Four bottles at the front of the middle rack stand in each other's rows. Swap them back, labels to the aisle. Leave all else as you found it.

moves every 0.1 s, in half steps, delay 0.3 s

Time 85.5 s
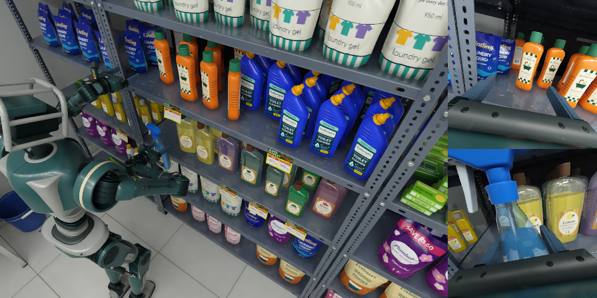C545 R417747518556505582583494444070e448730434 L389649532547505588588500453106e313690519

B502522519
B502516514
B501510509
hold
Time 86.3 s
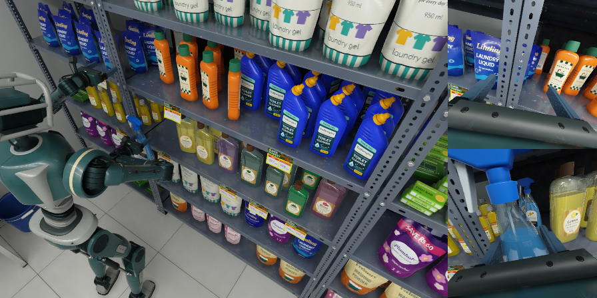C545 R395747531549505587587494451070e433730450 L366649542540505592592500460106e291690523

hold
hold
R513498511
R526498525
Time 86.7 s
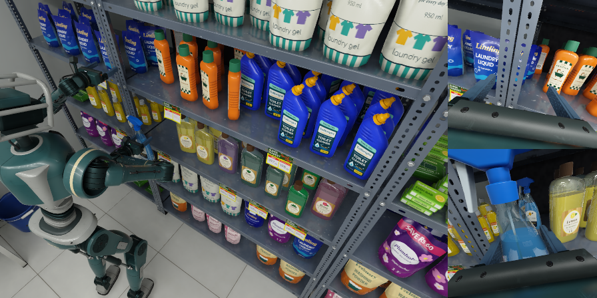C545 R395747531549505587587494451070e433730450 L366649542540505592592500460106e291690523

R538498544
R544498559
R549498574
R552500580500500500500
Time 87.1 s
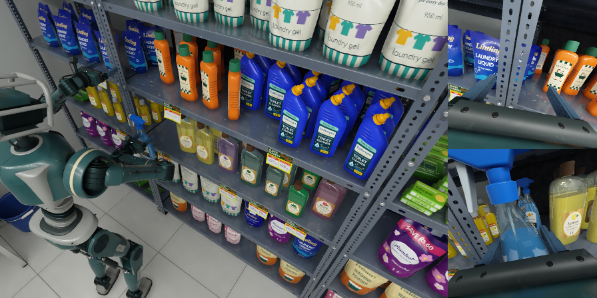C545 R400747536549505587587494451070e435728450 L366649542540505592592500460106e291690523

R550500582
R546498579e491480529
R544498577e487480531
R543498573e483484528
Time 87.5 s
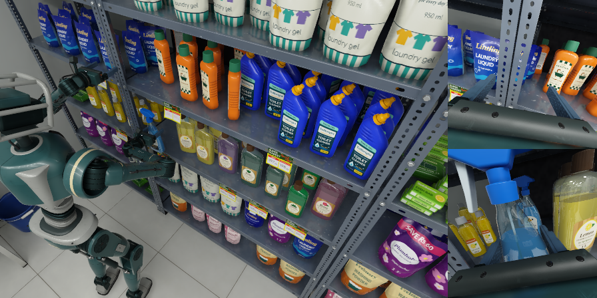C545 R411747551550505587587495451070e435725453 L366649542540506592592500460106e291690523

R534500558e483488524
R525498545
R515504528
R506508515500500500500
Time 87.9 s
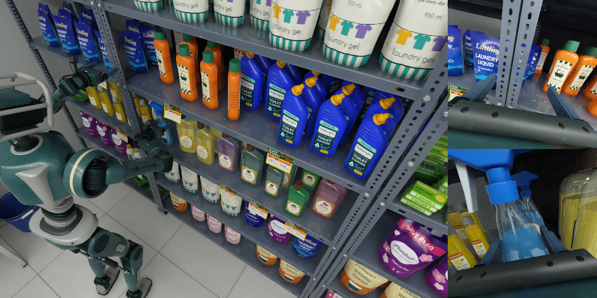C545 R420747566550505587587495450070e432722459 L366649542540505592592500460106e291690523

R502506504
hold
hold
hold
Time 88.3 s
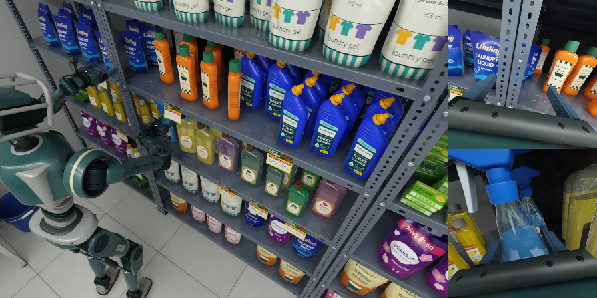C545 R422748570550505587587495451070e429722460 L366650542540506592592500460106e291690523

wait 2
R500500500
R500504500
R498510500
R498510500
R498510498
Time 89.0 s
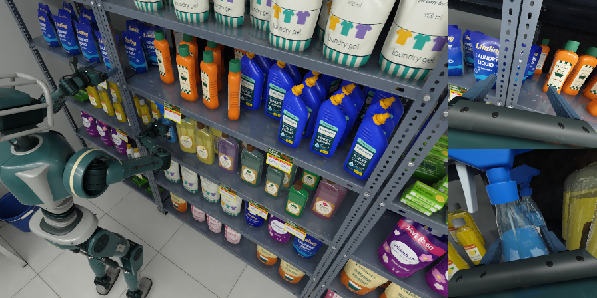C545 R422749570550505587587495450070e429722460 L366649542540505592592500460106e291690523

R500508498
R500510500
R500498500
hold
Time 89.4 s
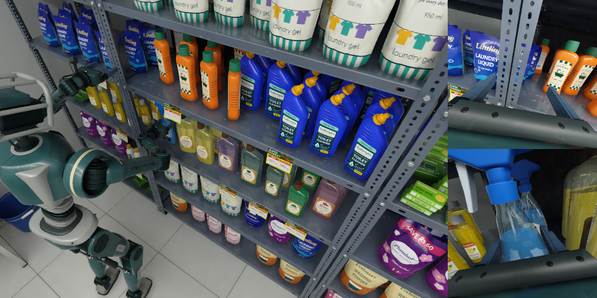C545 R422751570550505587587495451070e429723460 L366649542540505592592500460106e291690523

hold
hold
hold
hold
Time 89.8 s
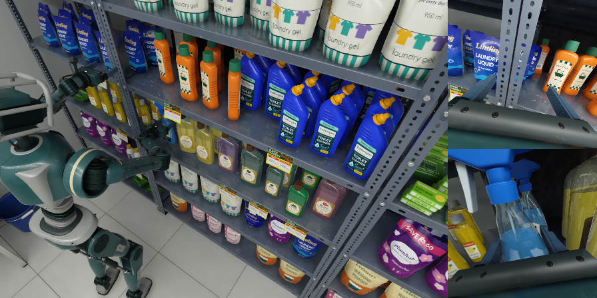C545 R422751570550505587587495451070e429723460 L366650542540505592592500460106e291690523

R500500500500500500532
hold
hold
hold
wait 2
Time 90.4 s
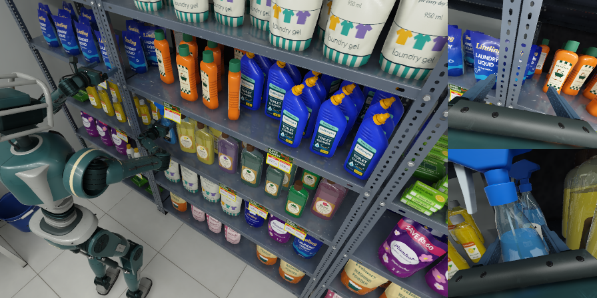C545 R422751570550505587587495450084e429723460 L366649542540505592592500460106e291690523

R500500498
R494500485
R483500468
R471498449
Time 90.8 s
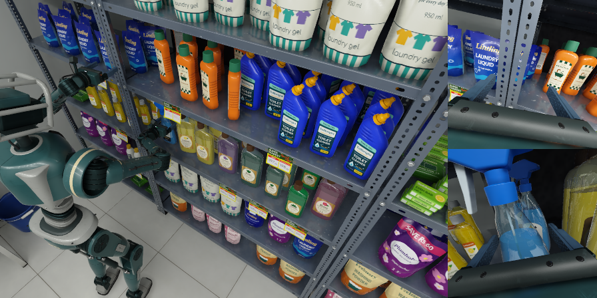C545 R422751570550505587587495450102e429723460 L366649542540505592592500460106e291690523

R465498434
R458498425
R458498425
R454498419
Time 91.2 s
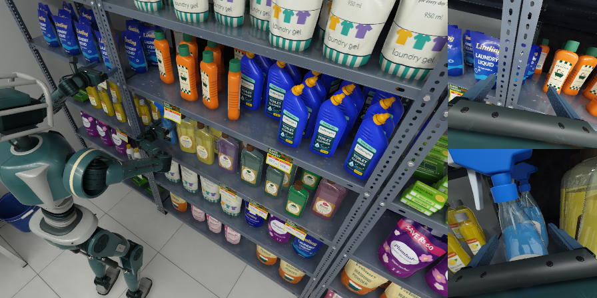C545 R418751562550505587587495451102e432725456 L366649542540505592592500460106e291690523

R451498414e506514479
R449500414
R452498420
R463500436500502500500
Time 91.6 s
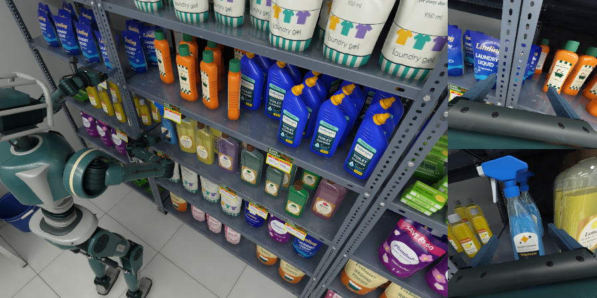C545 R408751546549505587587495451102e435728450 L366649542540505592592500460106e291690523

R473498455
R484498476
hold
hold
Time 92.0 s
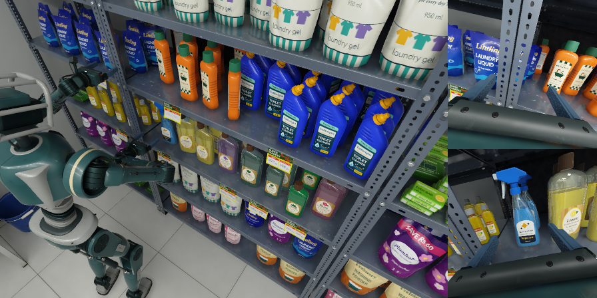C545 R399751531550505586587495450102e434731447 L366649542540505592592500460106e291690523

hold
hold
hold
hold
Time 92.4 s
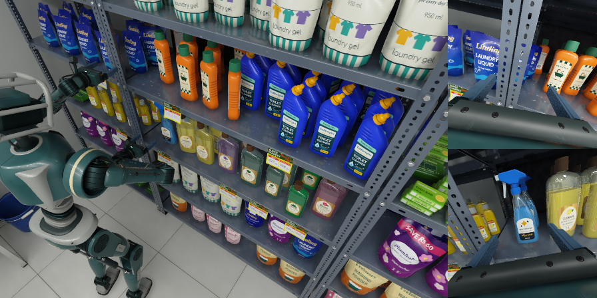C545 R397751529550505586587495450102e434732447 L366649542540505592592500460106e291690523

hold
hold
hold
hold
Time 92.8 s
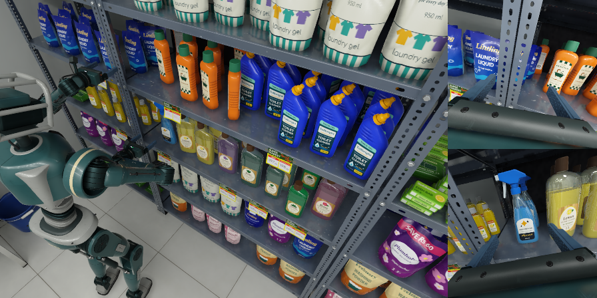C545 R397751529550505586587495450102e434732447 L366649542540505592592500460106e291690523

hold
hold
hold
hold
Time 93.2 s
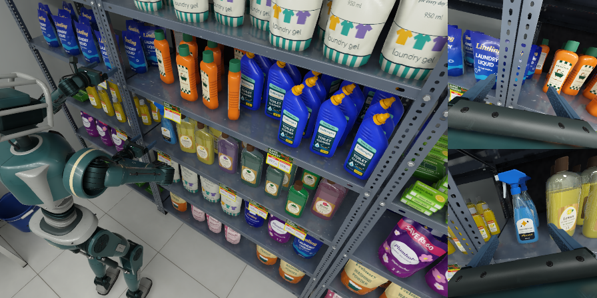C545 R397751529550505586587495450102e434732447 L366649542540505592592500460106e291690523

done
